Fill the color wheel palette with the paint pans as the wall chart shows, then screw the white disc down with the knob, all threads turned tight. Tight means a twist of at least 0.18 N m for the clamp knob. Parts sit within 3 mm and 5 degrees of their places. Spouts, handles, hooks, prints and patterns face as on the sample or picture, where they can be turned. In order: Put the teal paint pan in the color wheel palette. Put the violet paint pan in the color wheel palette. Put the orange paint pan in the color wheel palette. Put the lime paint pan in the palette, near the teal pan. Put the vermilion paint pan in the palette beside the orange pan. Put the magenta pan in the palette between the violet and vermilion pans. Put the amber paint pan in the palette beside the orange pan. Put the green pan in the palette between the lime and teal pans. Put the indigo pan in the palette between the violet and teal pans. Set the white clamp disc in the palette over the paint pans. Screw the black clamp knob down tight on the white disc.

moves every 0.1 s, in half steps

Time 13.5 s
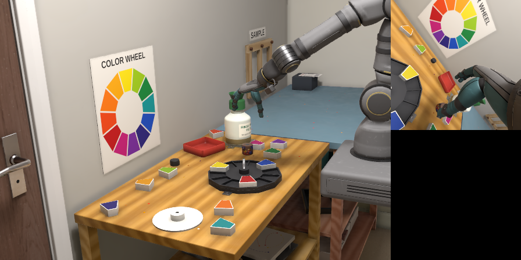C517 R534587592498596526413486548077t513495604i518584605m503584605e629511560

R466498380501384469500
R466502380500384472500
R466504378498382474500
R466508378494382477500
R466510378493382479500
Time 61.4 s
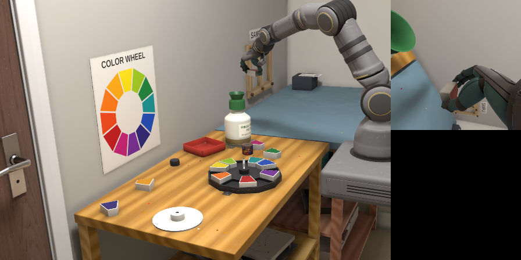C517 R554574686523583551420487558043t513510605i518565605m503565605e596520582

R578576389502468500500
R556600386502474498500
R539620393500480498500
R528632403500484498500
R520644418500486498500
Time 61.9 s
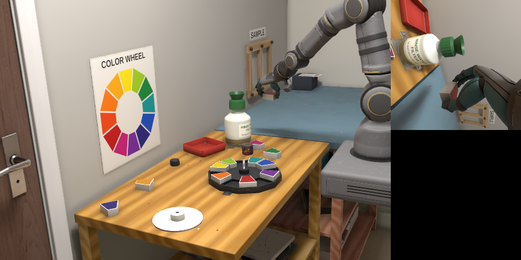C517 R563595666515582556411486544043t513509605i518565605m504565605e613513575

R514648431500488498500e459514534
R508644448e436524548
R505634463498494500500e425534556
R503612477
R502592486
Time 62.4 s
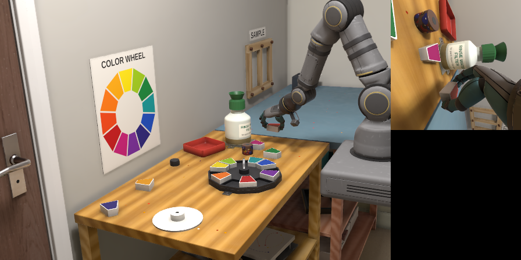C517 R565621657513582556409487539043t513509605i518565605m504565605e602517584

R501562494
R500540498
hold
hold
hold
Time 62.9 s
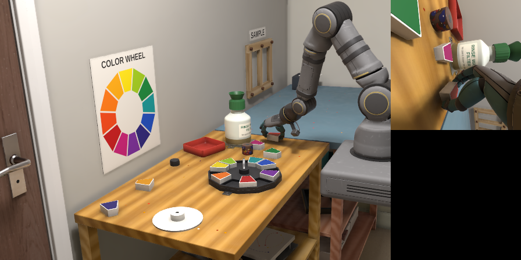C517 R565628656512582556409487539043t513509605i518565605m504565605e596522588

hold
R500506500
R500512500
R500516500
R500514502
R500512502
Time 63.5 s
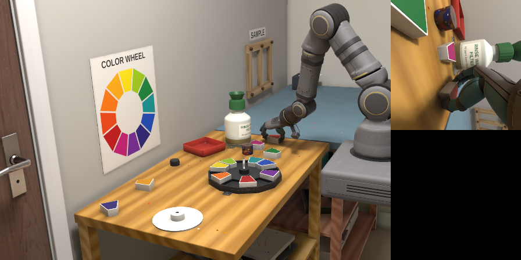C517 R565630656512582556409487539043t513509605i518565605m504565605e594523589

hold
R500504500
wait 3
Rt503520497
Rt501510499i499494499m500496499
R500500500t500499500i500499500m500499500
R500498500i500501500m500501500
Rt500499500i500502500m500502500
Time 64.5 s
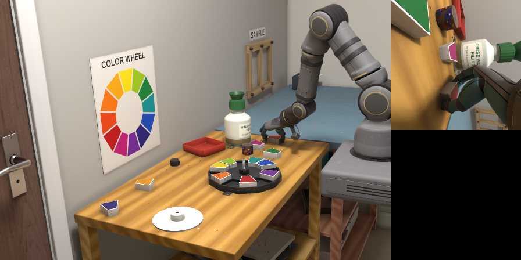C517 R565631656512582556409487539046t512507605i518566605m504567605e593524589

R500490502t500499500i500503500m500503500
R500480502t500498500i500503500m500503500
R500466502498500498500t500492500i500509500m500509500
R498452502491502497500t501488500i500514500m500514500
R499444504480506489500t501489500i500514500m500513500
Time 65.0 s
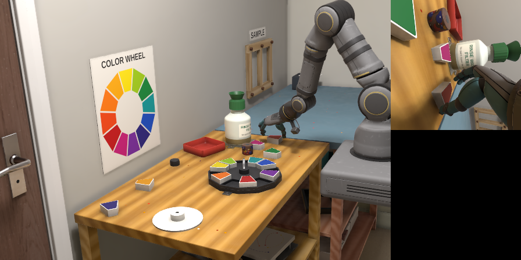C517 R565626656513583554409489540068t512498605i518578606m504578606e597521587

R497440509462514475500t501494500
R497450509451516471500
R499464508451514481500
R503478508455510497500
R505486509460508506500e555502546
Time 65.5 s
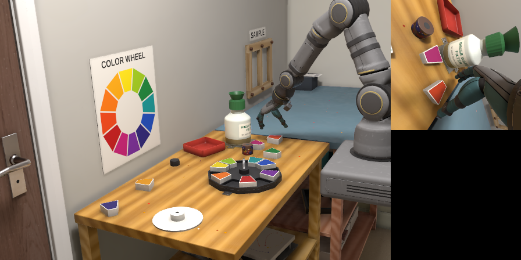C517 R565618657527593526413512547077t513494605i518584605m504583605e607517586

R503488508461506512500e547506544
R501496506461506522500e548512547
R503504508457504539500
R505512509459504549500
R508520511463504550500
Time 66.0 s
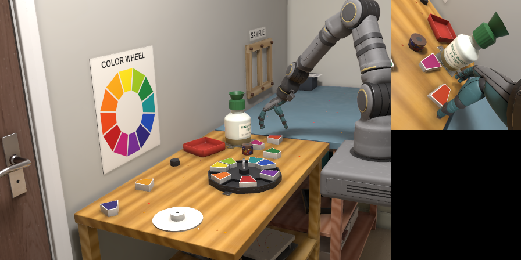C517 R566619657509600498412508547077t513494605i518584605m504583605e618520597

R505522509472504541500
R503522506482504527500
R501516504
hold
hold
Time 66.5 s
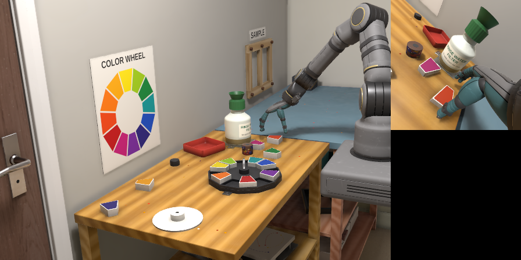C517 R566623658493599488412500548077t513494605i518584605m504583605e628525606

hold
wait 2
R500514500500498500500t500504500i500495500m500495500
R500528498500496500500t500510500i500489500m500490500
R500538498500494500500t500511500i500489500m500488500
R500540498t500509500i500489500m500488500
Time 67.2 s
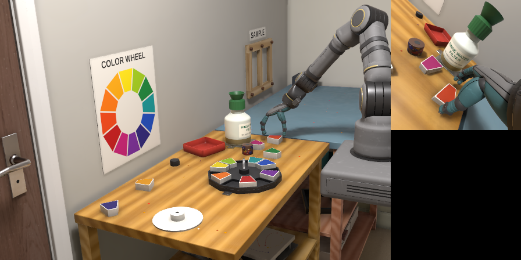C517 R566626658493599488411500547059t513503605i518575605m504575605e629527609

R500532498t500509500i500489500m500489500
R500520498t500509500i500496500m500495500
Ri500495500m500496500
R500502500t500502499m500498499
R498500500t500509499i499491499m500495499
Rt501516498i499488498m500493498
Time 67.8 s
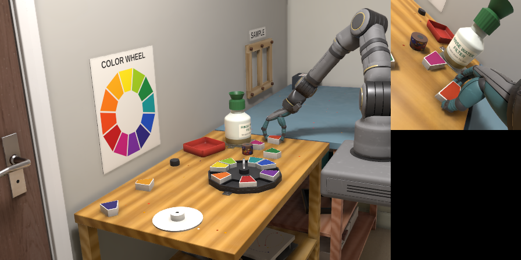C517 R566630657494599488411500545044t513509605i518566606m504566605e630530611

hold
Rt501520497i500486498m500491499
hold
R500496500
R498480498500502500500m500492498
R493458495500504500500
R483430482500510500500
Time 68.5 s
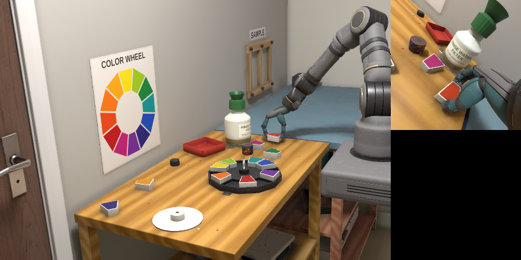C517 R565626657493599488412500547042t513509605i518564606m504565605e630528609

R469410468500518498500
R449400445498530498500
R432402427498540498500
R427418416498544498500
R428434414498546498500
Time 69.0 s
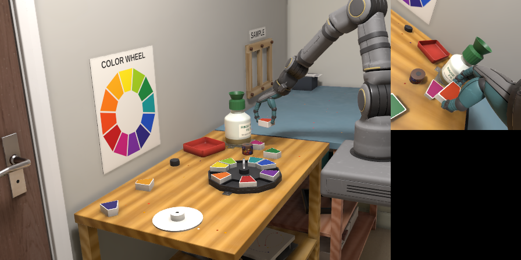C517 R554609645493599489424502565042t513509605i518564606m504565605e620516589

R435448417498546498500
R440458420496544501500
R442466422496542503500
R444472423496540503500
R443476416498544500500
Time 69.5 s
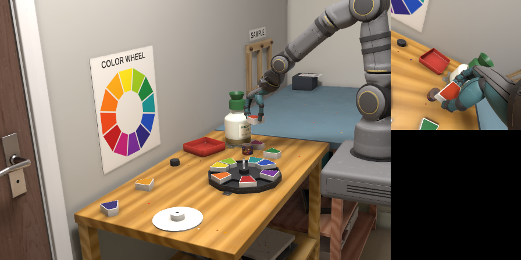C517 R543601628490599489446504584042t513509605i518564606m504565605e616512574

R439478404498550500500
R435480388498558500500
R433486375496564501500
R435492364496568501500
R440502355494570501500
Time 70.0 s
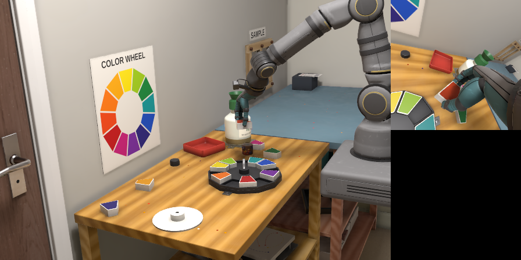C517 R530599605487599490483507598042t513509605i518564606m504565605e612512571

R446510352494570501500
R453520349492570501500
R459532350492568501500
R468546351492566499500
R475558360492560499500
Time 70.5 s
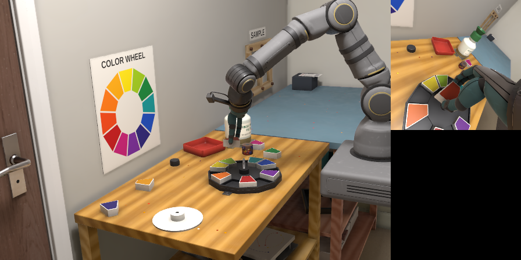C517 R521604575482598493529512595042t513509605i518564606m504565605e594519572

R482570379492550501500
R488574405494540501500
R493574436496528501500
R496562462
R500546484498508500500
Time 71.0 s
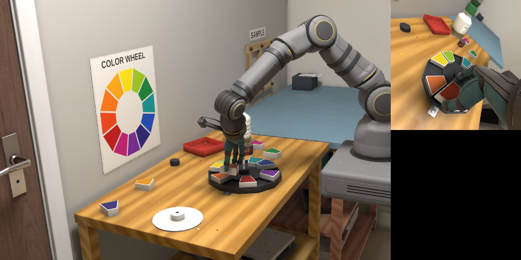C517 R518618559481598494550515586042t513509605i518564606m504565605e579529567

R501526494
hold
R500504502
hold
hold
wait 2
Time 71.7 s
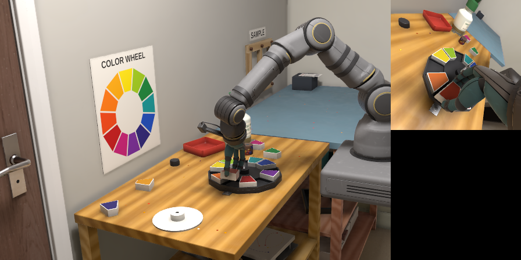C517 R518621558481598494550515585042t513509605i518564606m504565605e577531567

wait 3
R499506504496500499500
R499514506491498497500
R499522506491498497500
R501522506
R501518504
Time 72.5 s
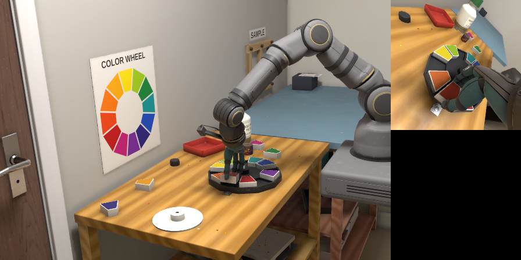C517 R518624559482598490550518585042t513509605i518564606m504565605e576532568

R503512504
R505508507
R505504509
R506502511502500498500
R505502509506500497500
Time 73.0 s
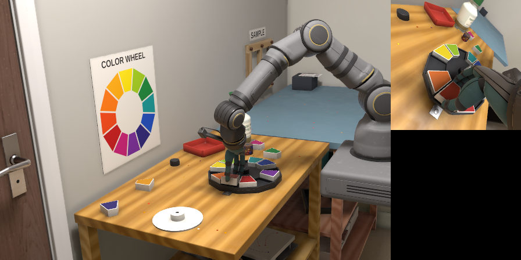C517 R519625560482598490550517585042t513509605i518564606m504565605e576532568

R503504506511500492500
R500506500517500491500
R497506496519500489500
R497506496519500489500
R498504498513500492500
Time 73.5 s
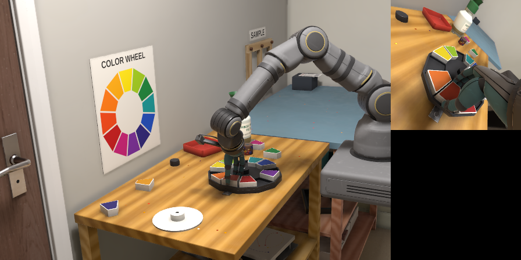C517 R519627560489599501551505586042t513509605i518564606m504564605e573536565

hold
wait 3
Rt500510499i500494499m500497499
R500498502t500499500i500499500m500499500
Ri500501500m500501500
R500494500t500499500i500502500m500502500
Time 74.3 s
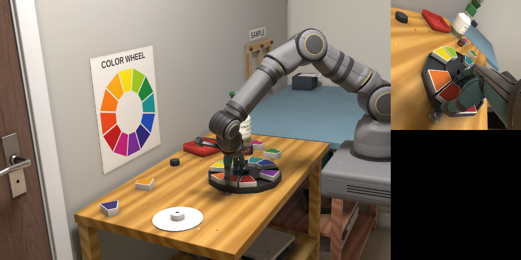C517 R519627560490599503551502586046t513506605i518565606m504565605e572537564

R500484500t500499500i500503500m500503500
R500472502t500498500i500503500m500503500
R503460506t500494500i500510500m500509500
R506448515500502502500t500496500
R513434534499502506500t500499500
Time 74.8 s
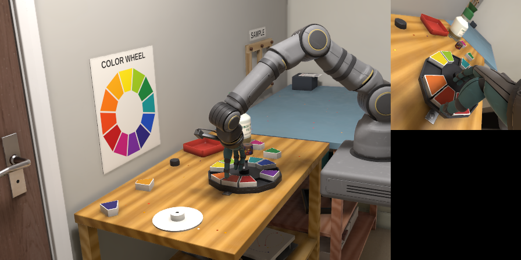C517 R519620561489599503551503586060t513502605i518575606m504574605e574535564

R523426561500504514500i500502499
R536428592501504522500
R545434615502506528500t500501500
R554448629505506532500
R557460639507506531500
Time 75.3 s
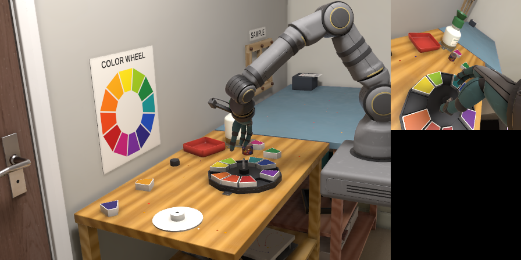C517 R526607580473596505552510585059t513503605i518575605m504575605e590521569

R558474643510506527500
R556484645509508521500
R556494645508508513500
R554500646505508505500
R554510646500508498500
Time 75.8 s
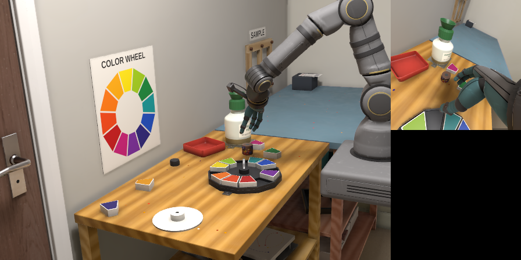C517 R537605609462592511555513583059t513503605i518575605m504575605e604514571

R552518646497506492500
R550530644492506487500
R549542640488504486500
R545556625486504488500
R538564606489504492500e469528563
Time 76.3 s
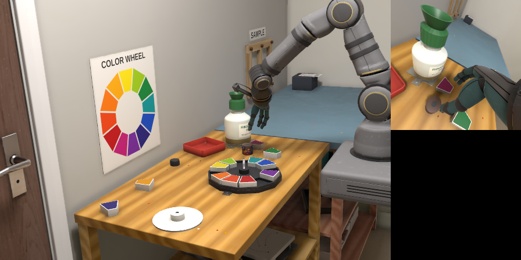C517 R546613636470595505559514580059t513503605i518575605m504575605e602516579

R528566577491502495500
R518562550
R510548527
R504532514
R503518506
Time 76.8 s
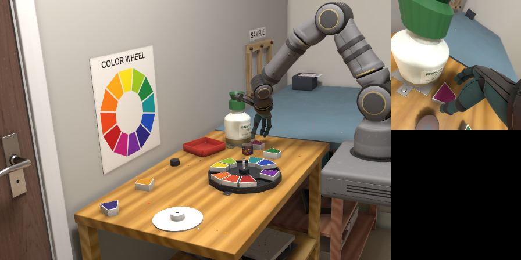C517 R550623644472596503560515579059t513503605i518575605m504575605e597521588

R500508502
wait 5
R500500500
hold
hold
R498502500
R498506500
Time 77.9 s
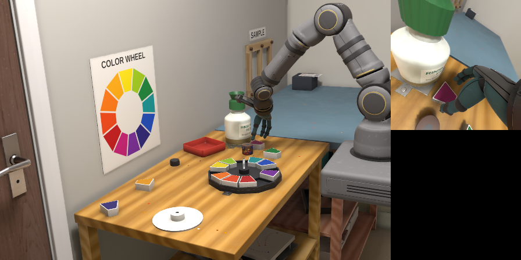C517 R549624644472596503560515579059t513503605i518575605m504575605e596522588

R496514501
R494520501
R494526501
R492528501
R494526501
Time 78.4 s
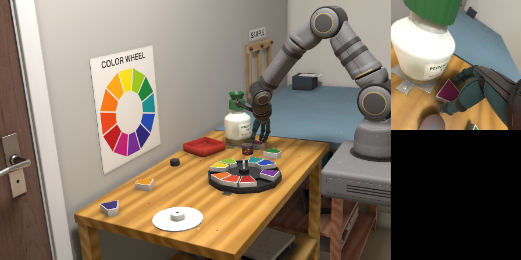C517 R548628644472596503560515579059t513503605i518575605m504575605e594524589

R496520501
R498514500
hold
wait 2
Rt500502500i500496501m500497501
Rt500504500i500493501m500495501
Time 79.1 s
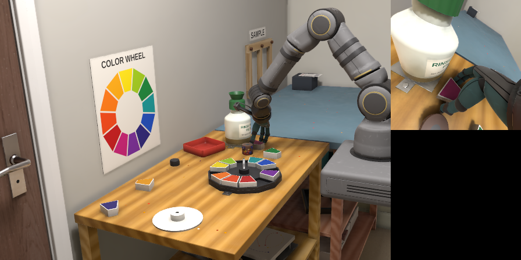C517 R548630644472596503560515579059t513503605i518575605m504575605e592525590

Rt500504500i500494500
Rt500504500i500496500m499495500
R498502500t500504500i500496500m499495500
Rt500504500i500495500m500495500
Rt500504500i500495500m500495500
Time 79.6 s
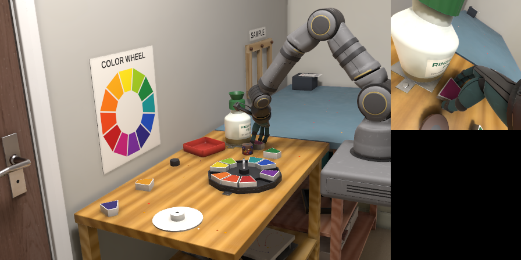C517 R548630644472596503560515579045t513509605i518567606m503568605e592525590

Rt500504500i500495500m500495500
Rt500504500i500494500m500495500
Rt500499500i500499500m500495500
Rm500495500
Rm500495500
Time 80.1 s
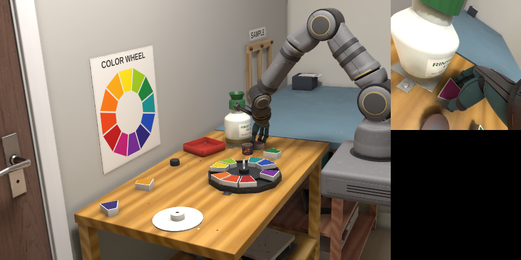C517 R548630644472596503560515579040t513510605i518564606m504561605e592525590

Rm500495500
Rt500504500i500497500m500499500
Rt500510499i499494499m500499499
Rt500512499i499493499
Rm500498499
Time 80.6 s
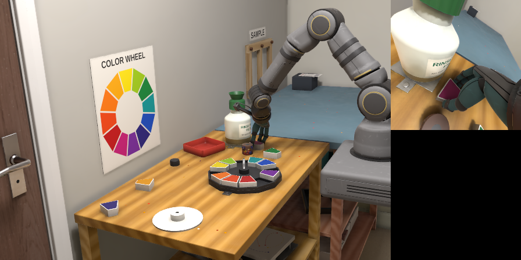C517 R548630644472596503560515579037t512511605i517562606m503559605e592525590

Rt501512499i500492499m500496499
Rt501514498i500491498
hold
Rt501516497i500489497m500494498
Rm500493498
Rt501517497
R500498500
R506484501t502518497i500489497
R514466502500498500500
